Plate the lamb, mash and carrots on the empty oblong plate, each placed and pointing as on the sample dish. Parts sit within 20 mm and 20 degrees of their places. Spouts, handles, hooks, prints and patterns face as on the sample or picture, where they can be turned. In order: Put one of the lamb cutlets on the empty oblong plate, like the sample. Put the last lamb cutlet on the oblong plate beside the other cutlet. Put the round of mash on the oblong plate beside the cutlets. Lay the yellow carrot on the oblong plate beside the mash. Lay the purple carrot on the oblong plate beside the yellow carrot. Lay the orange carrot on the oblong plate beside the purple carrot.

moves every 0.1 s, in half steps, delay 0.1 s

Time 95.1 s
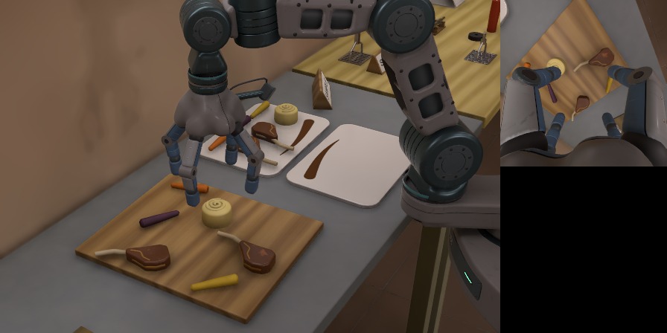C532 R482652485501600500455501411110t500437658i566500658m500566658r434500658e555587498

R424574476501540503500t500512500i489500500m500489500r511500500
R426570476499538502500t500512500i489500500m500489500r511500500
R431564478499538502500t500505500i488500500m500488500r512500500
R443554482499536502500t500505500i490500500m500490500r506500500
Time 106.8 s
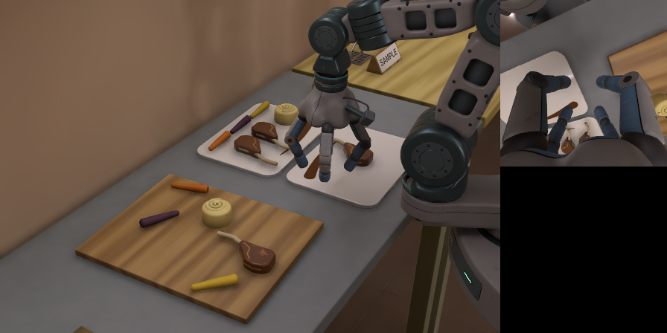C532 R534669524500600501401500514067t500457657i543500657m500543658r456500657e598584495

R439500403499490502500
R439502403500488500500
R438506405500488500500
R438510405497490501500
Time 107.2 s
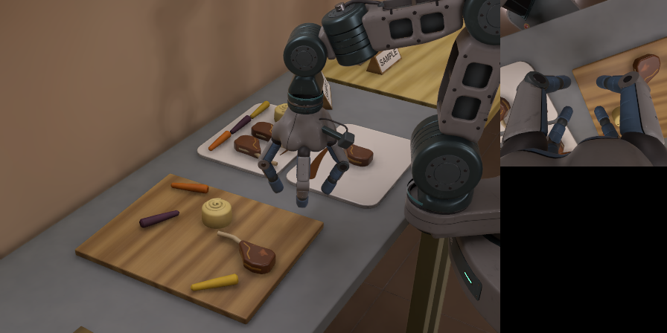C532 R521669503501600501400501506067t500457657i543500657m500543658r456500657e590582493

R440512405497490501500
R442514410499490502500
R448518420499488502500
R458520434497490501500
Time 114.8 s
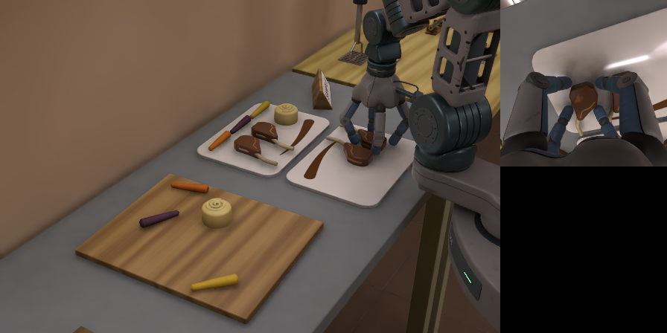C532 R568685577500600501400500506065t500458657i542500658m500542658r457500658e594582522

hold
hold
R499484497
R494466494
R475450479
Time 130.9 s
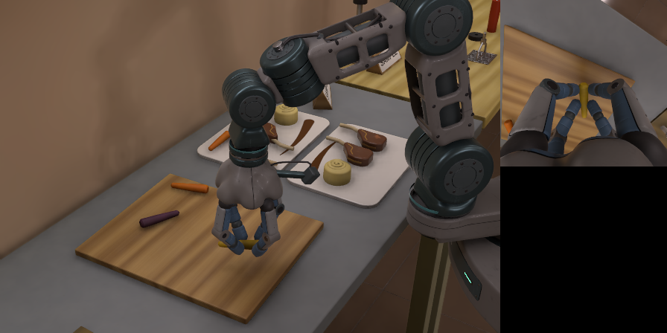C532 R500675474500600500419500442025t500478657i523500658m500522657r480500657e566583488

R540496538501538498500i495501498m499497499r504501499
R540496540501540498500i495501498m499497499r504501499
R538498537500540500500i495501498m499497499r504501498
R538498537500540500500i495501498m499497499r504501498
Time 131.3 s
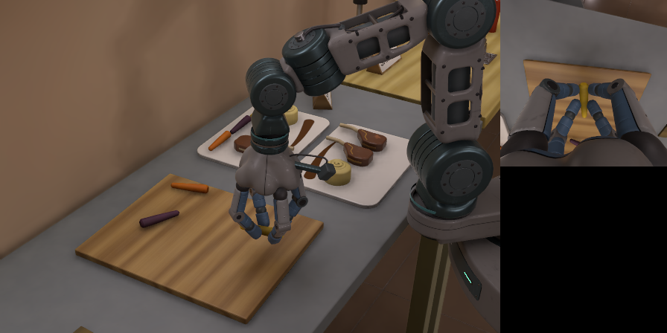C532 R508674482500600500406500467026t500478657i523500658m500522657r480500658e575582490

R540498540501538498500i495501498m499497499r504501498
R540498540501538498500i495501498m499497499r504501499
R540498538500540500500i495501498m499497499r504501499
R538498537500540500500i495501498m499497499r504501498
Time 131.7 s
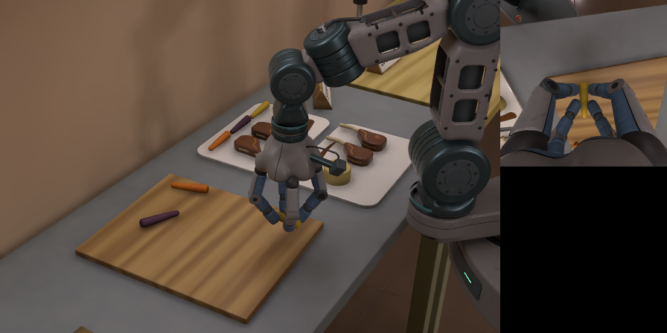C532 R517673491500600500400500495026t500478657i523500658m500522657r480500658e584581491

R538500537501538498500i495501498m499497499r504501498
R540500540501538498500i495501498m499497499r504501498
R540500540500540500500i495501498m499497499r504501498
R540500538500540500500i495501498m499497499r504501498
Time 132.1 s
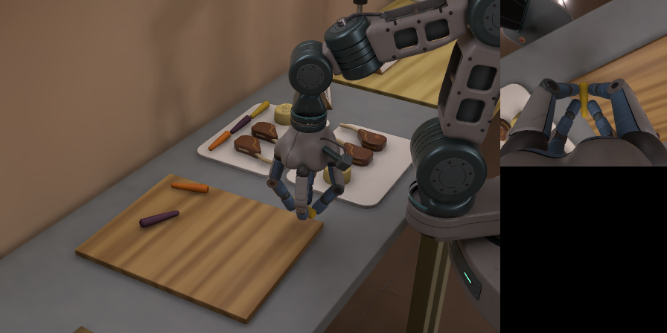C532 R525673499500600500403500524026t500478657i523500658m500522657r480500658e592582491

R538500537501540498500i495501498m499497499r504501498
R538502539501538498500i495501498m499497499r504501499
R538502539501538498500i495501498m499497499r504501499
R540502538500540500500i495501498m499497498r504501498
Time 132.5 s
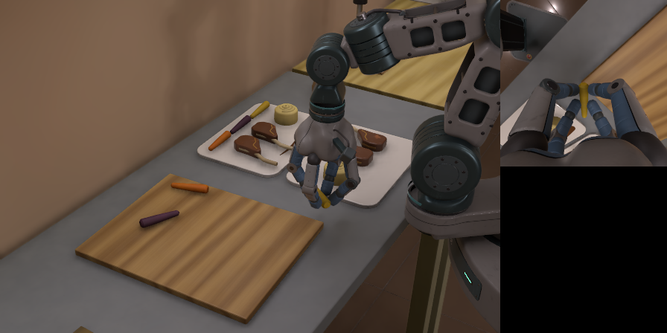C532 R533673507500600500414500551026t500478657i523500658m500522657r480500658e599584489

R540504538500540500500i496501498m499497499r504501498
R538506537500538500500i496501498m499497499r504501498
R538506539501538498500i496501498m499497499r503501498e507508477
R538506537501540498500i495501498m499497499r504501498e490502459
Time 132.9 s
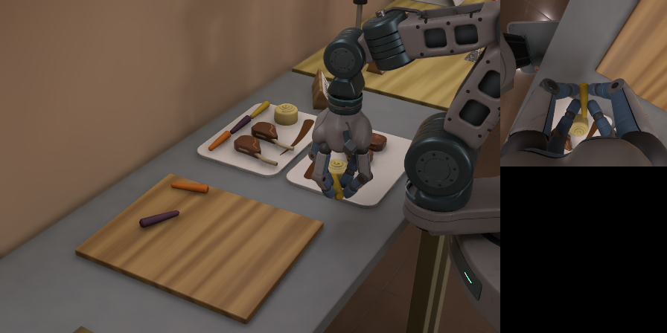C532 R541674515499600499432500573026t500478657i523500658m500522657r480500658e604586486

R539508536501540498500i495501498m499497499r504501498e474496450
R538510537503538499500i496501499m499497499r504501499e468492456
R538514539503538499500i496501499m499497499r504501499e465492470
R537518537500538500500i496501499m499497499r504501499e463490484
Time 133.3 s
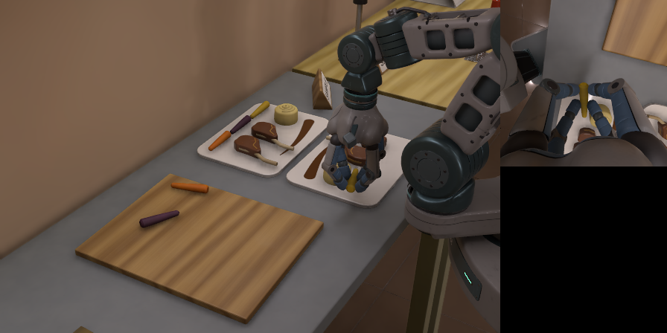C532 R550676523500600500456500590026t500478657i523500658m500522657r480500657e599586477

R533522534500532500500i495502498m499497499r504501498e464488495
R529528528501522498500i495502498m499497499r504501498e465486506
R523534520503512499500i495502498m499497499r504501498e470488514
R513532511i496502498m499497498r504501498e479490514
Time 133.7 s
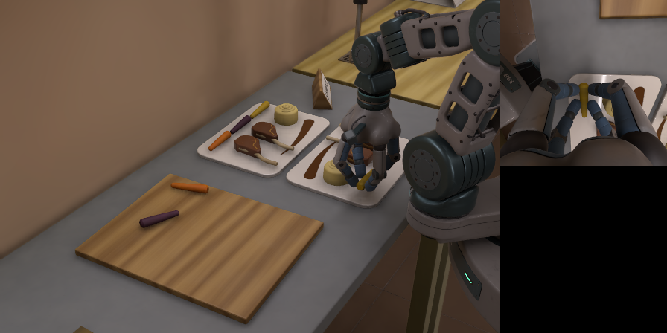C532 R557681530500600499477501597026t500478657i523500658m500522657r480500658e591584476

R505524504i496502498m499497498r504501498
R500512500i496501498m499497499r503501499
R500504500500500500500i495501498m499497499r503501499
R500500500i496501499m499497499r503501499
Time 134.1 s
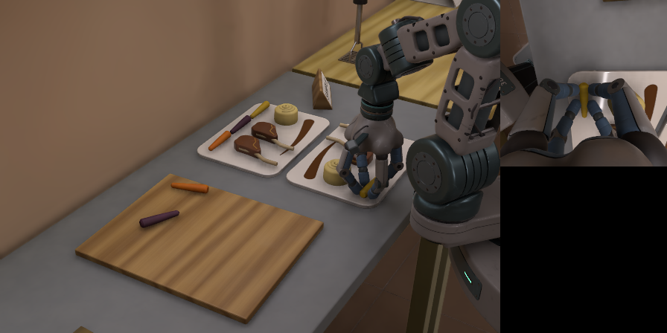C532 R558686531500600500479500598026t500478657i523500657m500522657r480500657e588582478

Ri496502499m499497499r503501499
Ri496502499m499497499r503501499
Rt500501499i498501499m499498499r502501499
Rt500501500i500500499m500500499r501500500
Rt500498500i502500500m500502500r498500500
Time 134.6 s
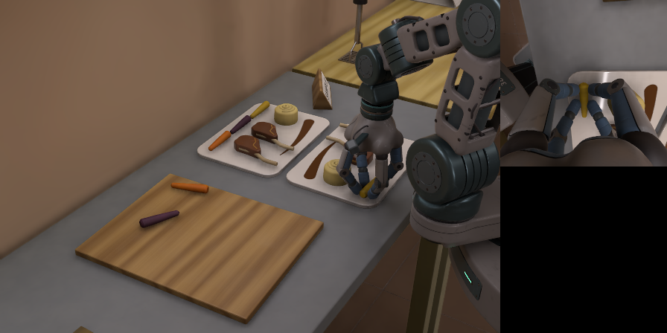C532 R558686531500600500479500598026t500477657i523500658m500522657r480500658e588582478

Rt500496500i504500500m500504500r495500500
Rt500493500i507500500m500507501r489500500
Rt500493500i507500500m500507501r490500500
Rt500497500i504500500m500504500r494500500
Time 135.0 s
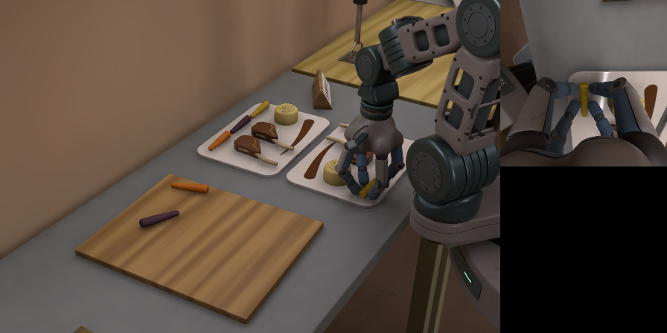C532 R558686531500600500479500598034t500473657i527500658m500526657r476500658e588582478

Ri501500500
hold
hold
R498484499
R492466499
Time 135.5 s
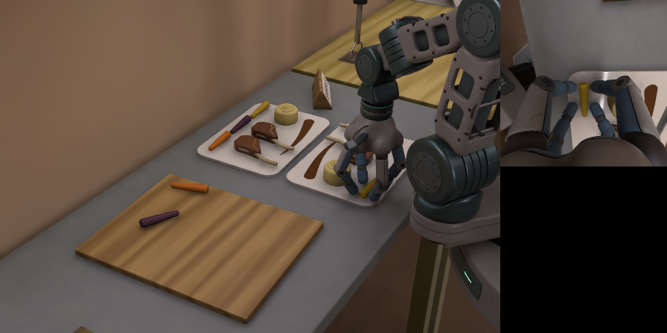C532 R558686531500600500479500598040t500470657i530500658m500530657r470500658e588582478

R468452494500502500500i499500500e502496486
R442448486500504500500
R419456476500508500500
R406466479500512500500
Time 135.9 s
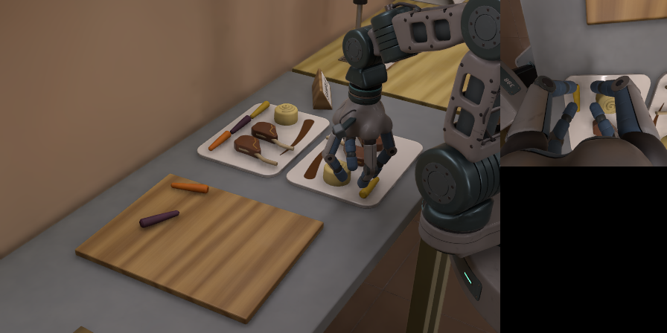C532 R550676529500600500481500598040t500470657i530500657m500530657r470500658e589582476

R400478477500512500500
R399484474499512502500
R399488474499512502500
R398490476499512502500
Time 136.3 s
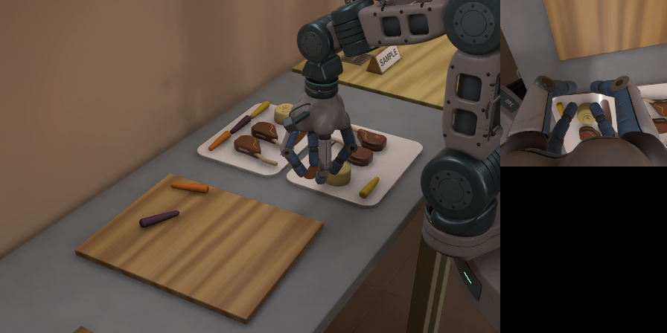C532 R529671524501600500490500600040t500470657i530500657m500530657r470500658e584581482

R397494474499512502500
R397496474499512502500
R398500476499512502500
R398502476499512502500
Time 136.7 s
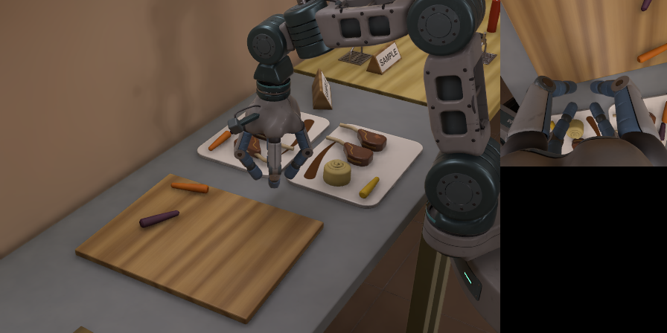C532 R508670518501600500500500600040t500470657i530500657m500530657r470500658e571584487

R397504476499512502500
R397504476499512502500
R398508478499512502500
R398510478501512504500
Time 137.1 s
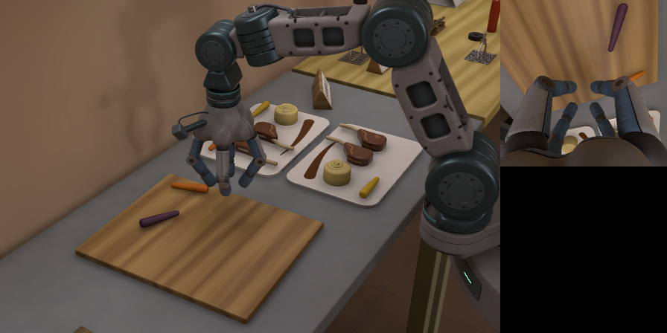C532 R486670513501600500509500600040t500470657i530500657m500530657r470500658e555590491

R398514478501512504500
R400516477499512502500
R409518482499512502500
R423518486499512502500
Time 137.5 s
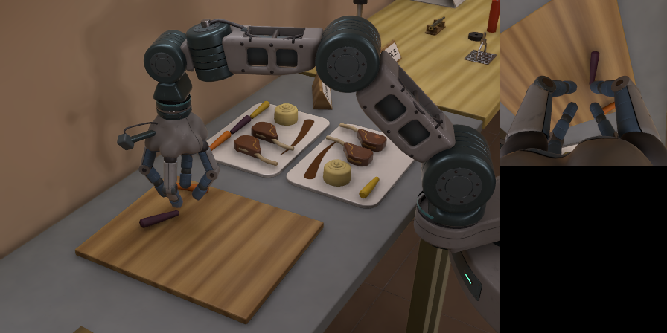C532 R465673507501600500518500598040t500470657i530500657m500530657r470500658e538601494

R447516489499510502500
R466514495499506502500
R482508498
hold
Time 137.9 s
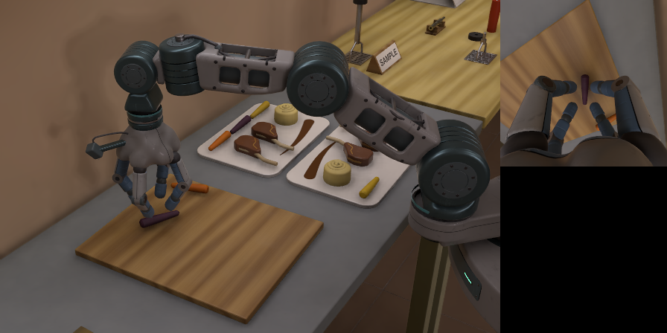C532 R455676505501600500524500597040t500470657i530500657m500530657r470500658e527612496

hold
hold
hold
R500512500
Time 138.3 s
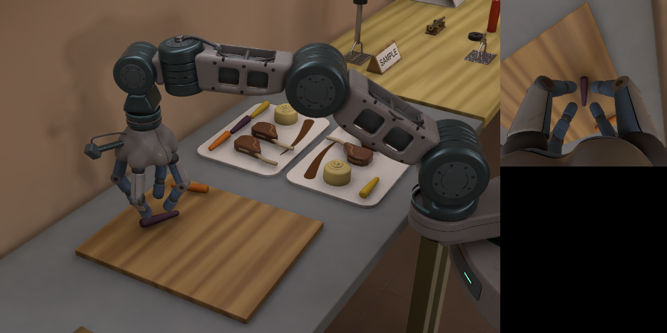C532 R455676505500600500523500597040t500470657i530500657m500530657r470500658e526613496

R500524500
R500532500
R500532500
R501528503
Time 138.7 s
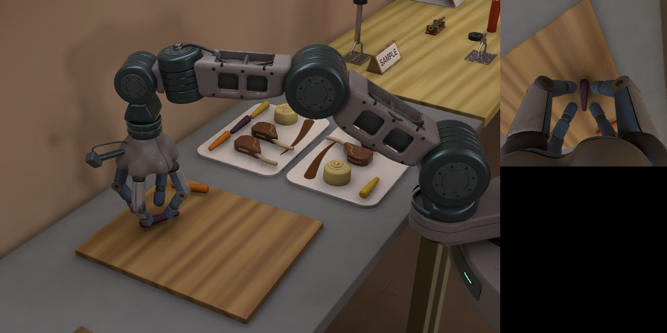C532 R455681505500600500523500597040t500470657i530500657m500530657r470500658e526613496

R501522503
R500512500
hold
Rt500505500i495500500m500496500r505500500
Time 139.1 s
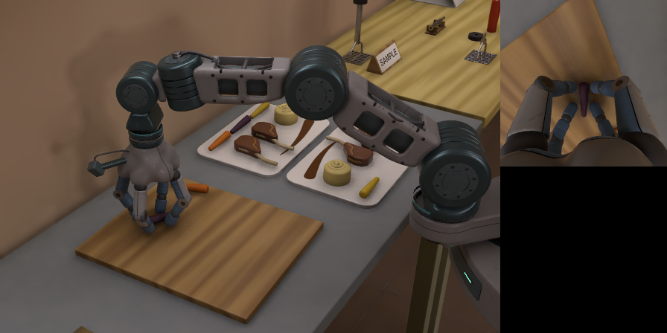C532 R455685505500600500523500597040t500470657i529500657m500530657r470500658e526614496

hold
R500502500t500505500i495500500m500496500r505500500
Rt500505500i495500500m500496500r505500500
Rt500505500i495500500m500496500r505500500
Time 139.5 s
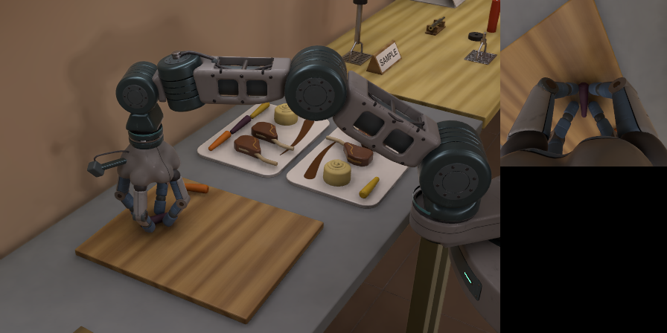C532 R455685505500600500523500597031t500476657i525500658m500526657r474500658e526614496

Rt500499500i499500500m500496500r505500500
Rt500499500m500496501r505500500
Rm500496501r505500500
Rt500503499i496500499m500499499r502500499
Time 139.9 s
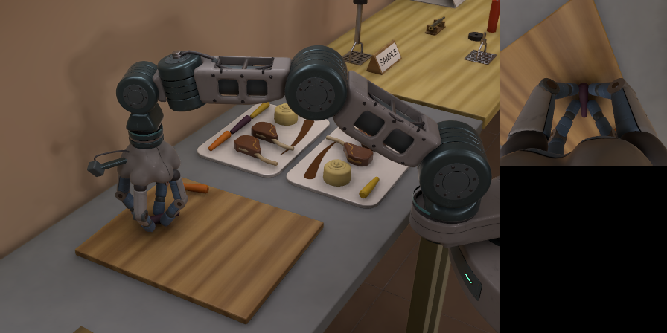C532 R455685505500600500523500597027t500476658i524500658m500522658r479500658e526614496

Rt500504499i494500498m500498498r503500498
R500500500
R500484500m500497498
R500464500
R500454500
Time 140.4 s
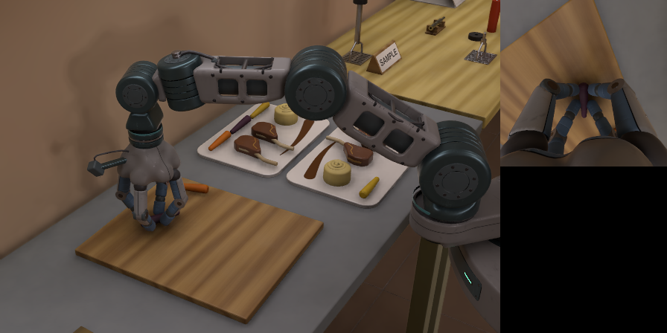C532 R455684505500600500523500597026t500477658i523500658m500522657r480500657e526614496

R500458500500502500500
R499474502
hold
hold
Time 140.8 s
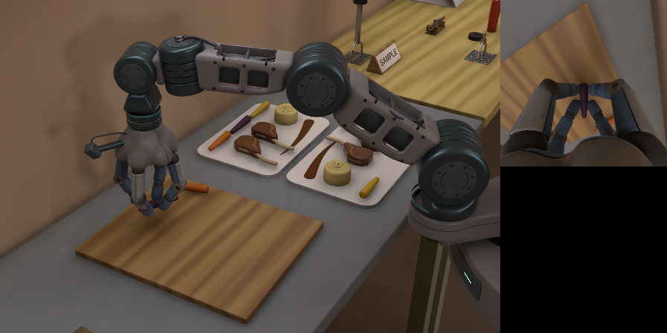C532 R455676505500600500524500597026t500477658i523500658m500522657r480500657e527613496

hold
R517498505500498500500
R536496513500496500500
R560492523500492500500
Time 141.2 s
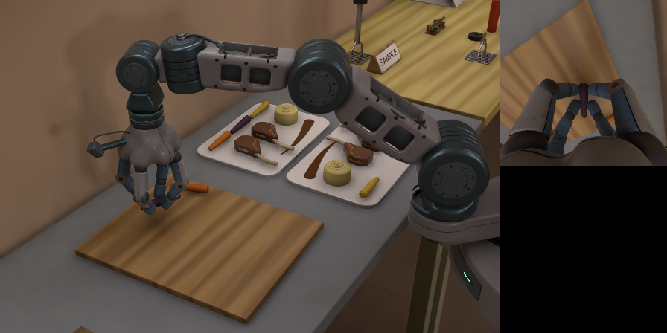C532 R457676506500600500523500597026t500477658i523500658m500522657r480500657e528611496

R578492531500490500500
R592490535500488500500
R600490536501488498500e578446487
R599492538501488498500
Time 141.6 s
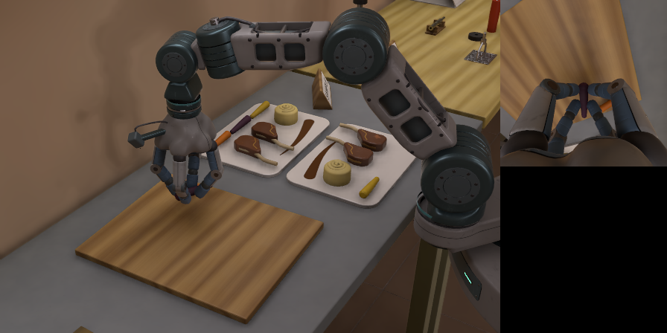C532 R474674513499600500516500599026t500477658i523500658m500522657r480500657e541598495

R599494538501490498500
R599494540501490498500
R599494540501488498500
R599494538501488498500
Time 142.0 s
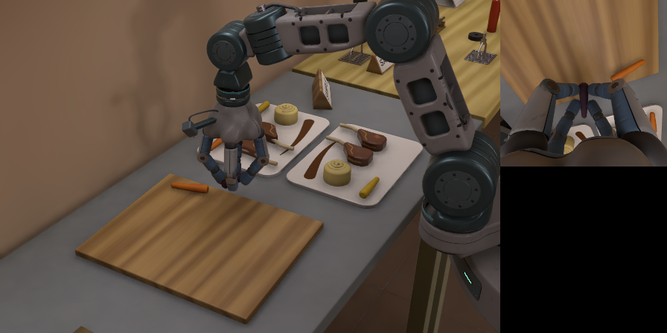C532 R495673521499600500508500600026t500477658i523500658m500522657r480500657e557589493

R599494538501490498500
R599496540501490498500
R599498540499488497500
R599498540499488497500
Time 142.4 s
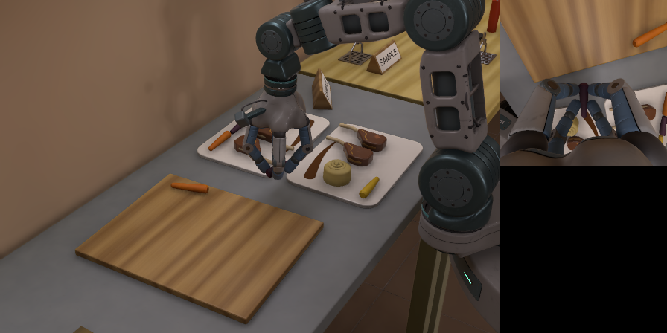C532 R515672529499600500499500600026t500477658i523500658m500522657r480500657e571584491

R599498540501490496500
R599500538501490496500
R599504540501488498500
R599506540499488497500
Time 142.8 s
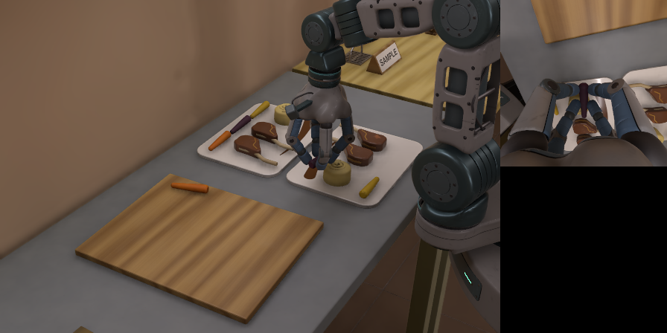C532 R536672537499600500491500600026t500477658i523500658m500522657r480500657e581582487

R599508540499490497500
R597512539501490498500
R595518539501490498500
R585526535499490497500
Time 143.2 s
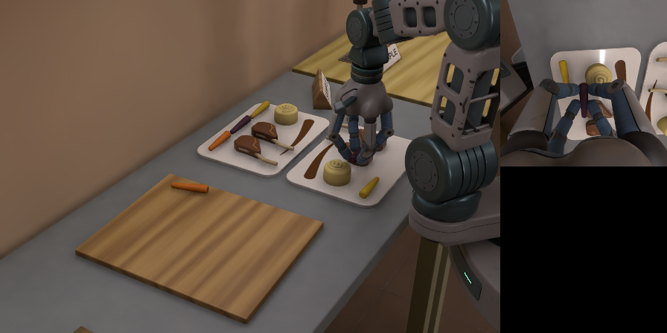C532 R557674545499600500483500599026t500477658i523500658m500522657r480500657e585582484

R571532529
R546540519501496498500
R522544509
R507536504
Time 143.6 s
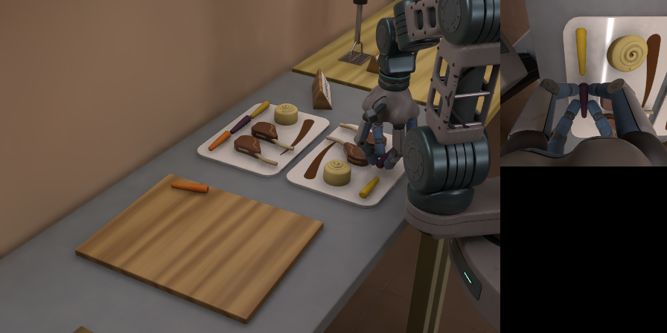C532 R569681550499600500479500598026t500477658i523500658m500522657r480500657e583582487

R501524503m501498499
R500512500
hold
R500500500
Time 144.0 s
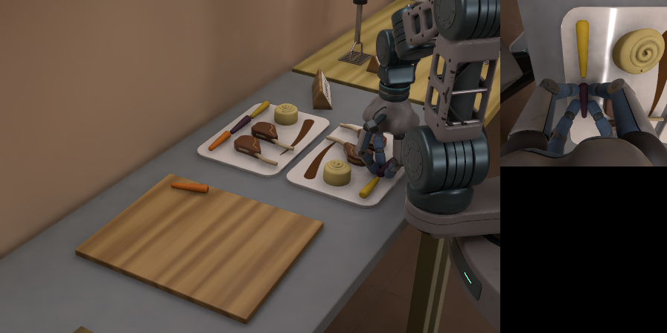C532 R570686550500600500478500598026t500477658i523500658m500522657r480500657e582581491

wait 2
Rt500501499i498500499m500499500r502500499
Rt500499500i499500500m500501500r500500499
Rt500498500i502500500m500502500r498500500
Rt500496500i505500500m500504500r496500500
Rt500493500i507500500m500507500r491500500
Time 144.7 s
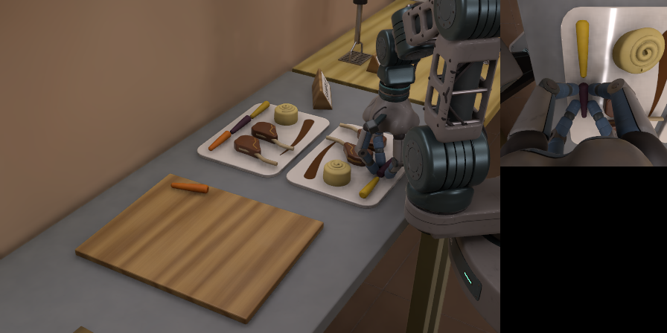C532 R570686550500600500479500598028t500476658i524500658m500523657r479500657e582581491

Ri506500500m500505500
Rt500497500i503500500
hold
hold
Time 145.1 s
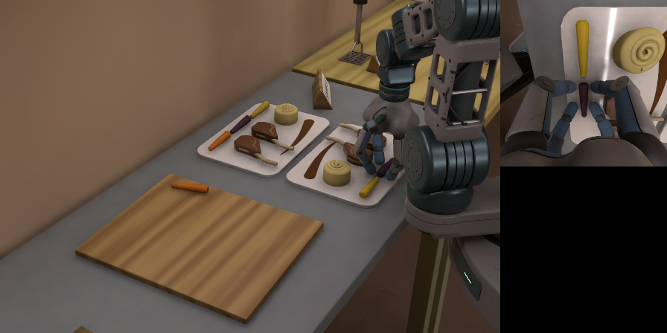C532 R570686550500600500479500598040t500470658i530500658m500529657r470500657e582582491

Rm500501501
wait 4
R498484499
R494466498
R477456495500492500500
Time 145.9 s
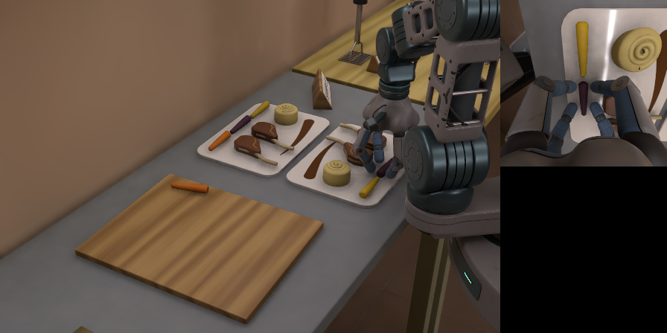C532 R570684550500600500479500598041t500470658i530500658m500530658r470500657e582582490

R458456493500484500500
R442462490500474500500
R437470488500466500500
R432478489500460500500
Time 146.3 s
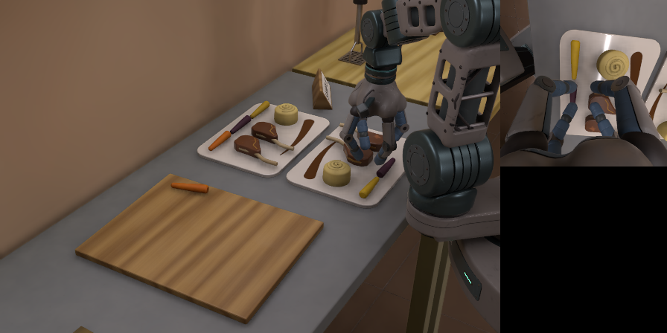C532 R560675548500600500465500594041t500470658i530500658m500530658r470500657e584582486

R430482488500460500500
R429486486498460499500
R428488488499460502500
R428492488499460502500
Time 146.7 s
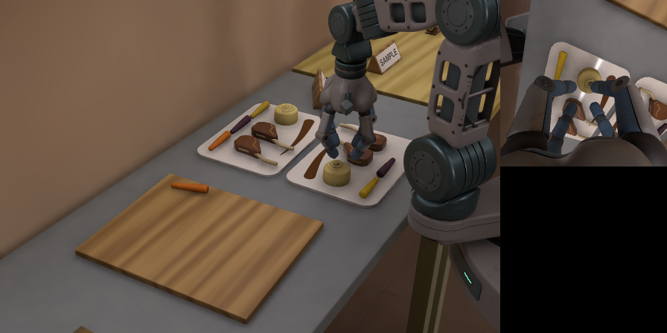C532 R546671546501600500440500580041t500470658i530500658m500530658r470500657e583581489

R430494488499460502500
R428494488499460502500
R428496488499462502500
R429498486500462500500
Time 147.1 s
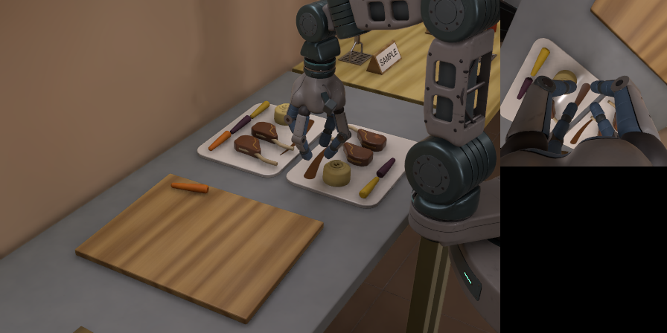C532 R530670543500600500419500559041t500470658i530500658m500530658r470500657e579582493

R429498486500460500500
R428500488499460502500
R430502490499460502500
R430502488501460503500
